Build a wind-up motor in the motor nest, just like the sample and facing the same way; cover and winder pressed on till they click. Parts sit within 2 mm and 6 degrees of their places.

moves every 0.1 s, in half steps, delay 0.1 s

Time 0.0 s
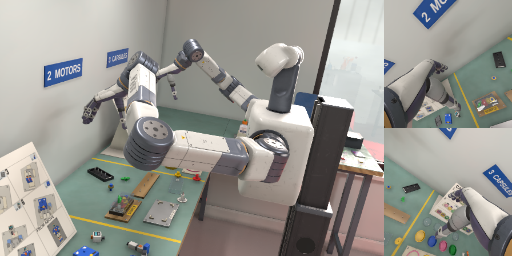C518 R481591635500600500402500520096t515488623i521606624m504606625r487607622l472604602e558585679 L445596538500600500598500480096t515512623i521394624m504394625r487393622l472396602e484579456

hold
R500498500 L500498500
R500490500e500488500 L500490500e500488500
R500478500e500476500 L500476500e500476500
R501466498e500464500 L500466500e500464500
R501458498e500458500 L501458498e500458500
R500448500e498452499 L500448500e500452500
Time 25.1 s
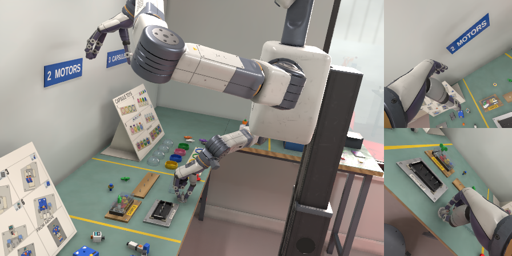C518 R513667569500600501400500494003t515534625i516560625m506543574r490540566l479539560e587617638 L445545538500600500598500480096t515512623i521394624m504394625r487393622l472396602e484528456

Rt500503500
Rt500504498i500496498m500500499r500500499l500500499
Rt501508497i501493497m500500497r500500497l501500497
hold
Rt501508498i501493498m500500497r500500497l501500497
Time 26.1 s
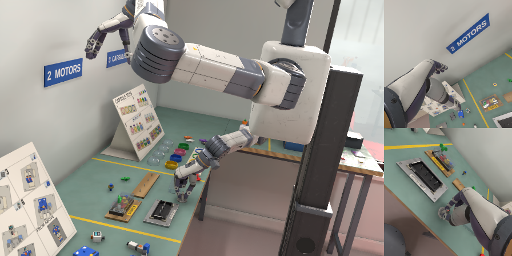C518 R513667569500600501400500494000t515536624i516558625m507544568r490540560l479539554e587617638 L445545538500600500598500480096t515512623i521394624m504394625r487393622l472396602e484528456

R495450493
R484436473499508502500
R471434445499514502500m500501498r500501499l500501499
R461450423500518503500
R451472410500520503500e443534386
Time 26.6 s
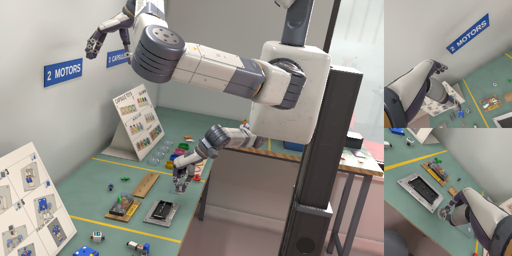C518 R508653559499600500400499503001t515536624i516558625m507545565r490541558l478541552e579622626 L445545538500600500598500480096t515512623i521394624m504394625r487393622l472396602e484528456

R450490406500522503500e444524382
R451496407500522503500e448512386
R457504415500516503500
R463510430500512503500
R479522458
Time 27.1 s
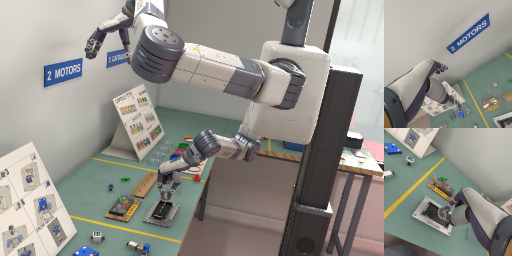C518 R496653536497600500402497520001t515536624i516558625m507545564r490541558l478541552e567625599 L445545537500600500598500480096t515512623i521394624m504394625r487393622l472396602e484528456

R492532485
R498524499
R500510503
hold
hold
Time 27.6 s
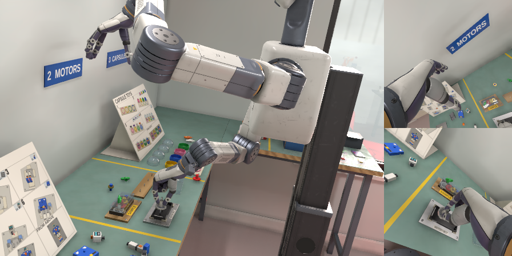C518 R495657534497600500402497520001t515536624i516558625m507545564r490541558l478541552e567625597 L445545538500600500598500480096t515512623i521394624m504394625r487393622l472396602e484528456

R501504498500502500500
R503508500499502502500
R503510500
R502512501
R500514500
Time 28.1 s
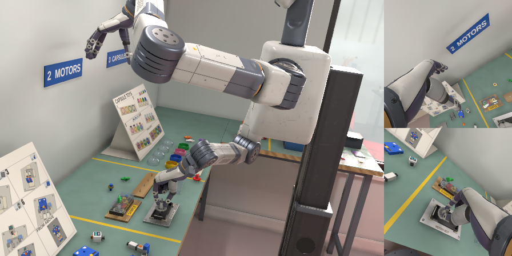C518 R495659534496600500402496521001t515536624i516558625m507545564r490541558l478541552e568625597 L445545538500600500598500480096t515512623i521394624m504394625r487393622l472396602e484528456

R498518499
R498518499
R500518500
R500518500
R500516500
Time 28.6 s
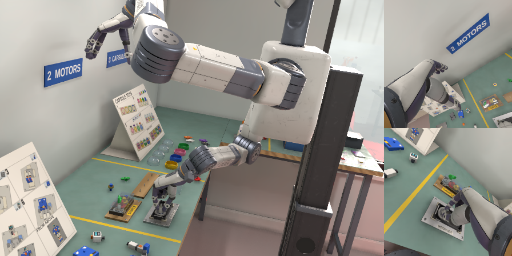C518 R495664534496600500402496521001t515536624i516558625m507545564r490541558l478541552e569626597 L445545538500600500598500480096t515512623i521394624m504394625r487393622l472396602e484528456

R500508500
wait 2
Rt501506498i501494498r500501500
Rt500502500i500498500
Rt500499500i500501500r500499500
Rt500497500i500503500r500499500
Rt500495500i499505500
Rt500494500i499506500m500500502r500500503l500499503
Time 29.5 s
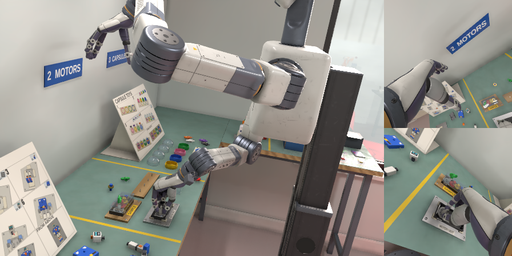C518 R495665534496600500402496521003t515535625i516560626m507545564r490541558l478541552e569626597 L445545538500600500598500480096t515512623i521394624m504394625r487393622l472396602e484528456

Ri499503500m500497505r500500504l500499504
Ri500501500m500499504r500499503l500499502
R500496500t500497500i500501500r500500502l500500502
R500472500t500496500m500500502r500500502l500500503e490498502
R503448505m500500502e489498506
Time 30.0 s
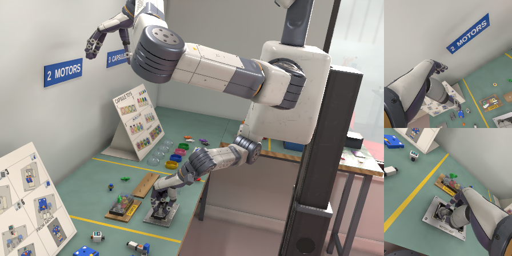C518 R495664534496600500402496521011t515529624i515566626m507544569r491541562l478540556e569626598 L445545538500600500598500480096t515512623i521394624m504394625r487393622l472396602e484528456

R514446536500494500500t500499500m500500502r500500502
R529464570501488498500t500501500m500500502r499500502l501500501
R537482591501478498500m499500502
R540494594501468498500m499500502r500500502e534484625
R536500593501464498500m500500502l500499501e529470634
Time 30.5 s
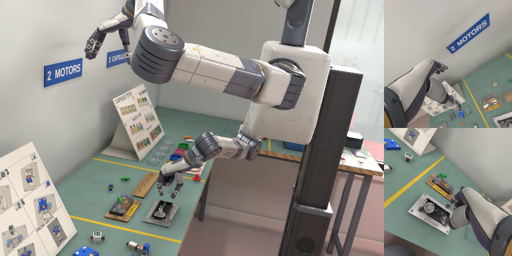C518 R501654548496600500401496509012t515528624i515566626m506543572r490541565l479540559e574624618 L445545538500600500598500480096t515512623i521394624m504394625r487393622l472396602e484528456

R534500588501462498500m500500502e529458631
R534500586500462497500m500501502e529446628
R536500584500462497500e528432626
R536500587501462498500e528420620
R536500590501462498500e528406614
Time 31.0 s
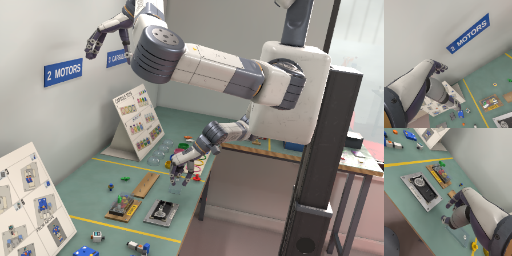C518 R509654569497600500402497479012t515528624i515567626m506544574r490541566l478539560e580613645 L444545537500600500598500480096t515512623i521394624m504394625r487393622l472396602e484528456

R536502587500464497500e526398605
R536500587500464497500
R536500587500462497500
R536500587500462497500
R536502590500462497500
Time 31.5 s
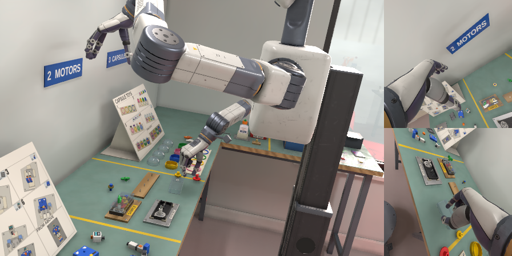C518 R518654592499600500415499447012t515528624i515567626m506544575r490541566l478539560e586587671 L445545538500600500598500480096t515512623i521394624m504394625r487393622l472396602e484528456

R536504590500466497500
R531514583500474500500
R527528569500484500500
R517540539500492500500
R507542514
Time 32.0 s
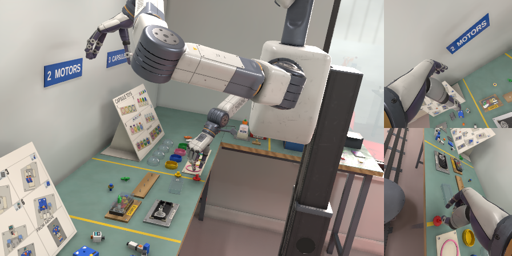C518 R527658615500600500432500427012t515528624i515567626m506544575r490541566l478539560e590563681 L445545538500600500598500480096t515512623i521394624m504394625r487393622l472396602e484528456

R501530498
hold
hold
hold
R499508504500498500500
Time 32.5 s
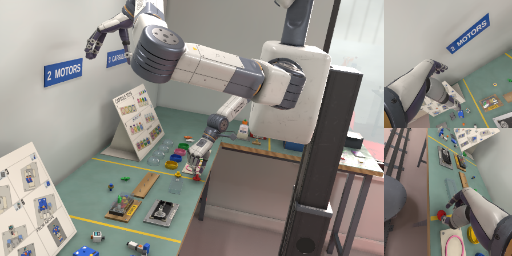C518 R528663615500600500433500426012t515528624i515567626m506544575r490541566l478539560e590566680 L445545538500600500598500480096t515512623i521394624m504394625r487393622l472396602e484528456

R498516509
R498518509
R499514504
R500508500
hold
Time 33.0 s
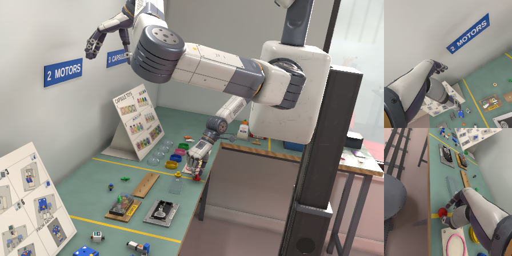C518 R527666617500600500433500425012t515528624i515567626m506544575r490541566l478539560e589567680 L444545538500600500598500480096t515512623i521394624m504394625r487393622l472396602e484528456

hold
Rt500505500i500494500
hold
Rt500505500i501493500
Rt500504500i501493500
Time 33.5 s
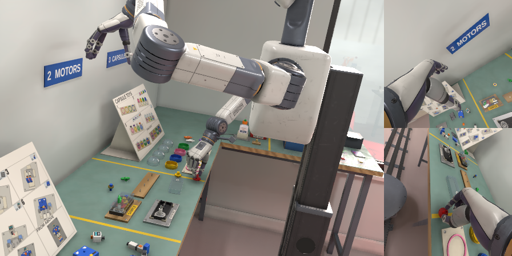C518 R527667616500600500433500426005t515532624i515561626m506544575r490541566l478539560e589567680 L445545538500600500598500480096t515512623i521394624m504394625r487393622l472396602e484528456

Rt500504500i501493500
Rt500502500i500496500
Rt501504499i501494498m500500499r500500499l501500499
Rt501508497i502491496m500500497r500500497l501500497
hold
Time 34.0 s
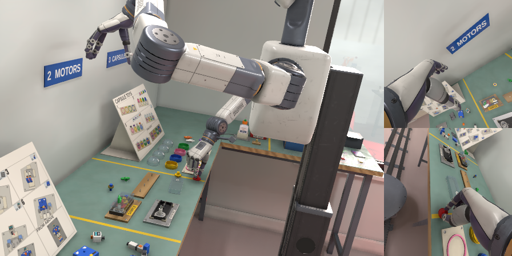C518 R527667616500600500433500426001t515534625i516556626m506544573r490541565l479539559e589567680 L445545538500600500598500480096t515512623i521394624m504394625r487393622l472396602e484528456

Rt500510497i501491497m500500497r500500497l501500497
Ri501491498m500500497r500500497
Rt501509498m500500497r500500497l500500498
hold
R500496500m500500497r500501497l500501498
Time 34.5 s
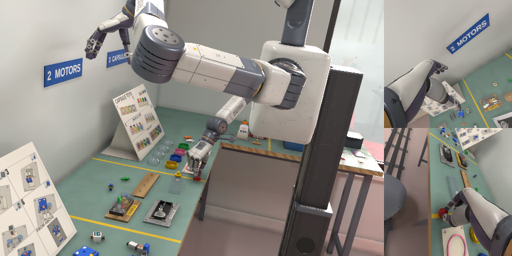C518 R527667616500600500433500426001t515534624i516556626m506544569r490540560l479539555e589567680 L445545538500600500598500480096t515512623i521394624m504394625r487393622l472396602e484528456

R498476499
R495452493500502500500m500500497
R490432472500510500500r499501499l500501499
R481430449498518499500
R471444430500526500500
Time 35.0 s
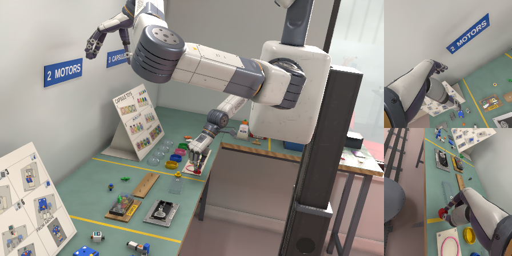C518 R526656613500600500430500429001t515534625i516556626m506544565r490542558l479541553e590564680 L445545538500600500598500480096t515512623i521394624m504394625r487393622l472396602e484528456

R466466420500532500500
R463484415499536502500
R463492415500538503500e470610450
R464496416500538503500
R464498416500538503500
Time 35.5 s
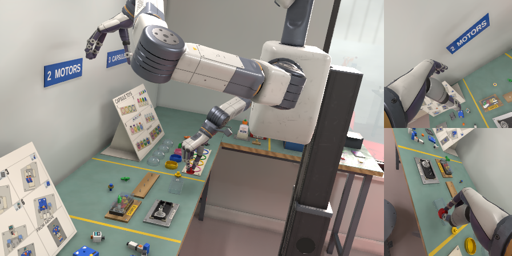C518 R516649590499600500410499456001t515534625i516556626m506544565r490542558l478541553e584589670 L445545538500600500598500480096t515512623i521394624m504394625r487393622l472396602e484528456

R466500414499538502500
R464500413500538500500
R463502415502536501500
R464500416502536501500e461578381
R466500414500536503500e460564378
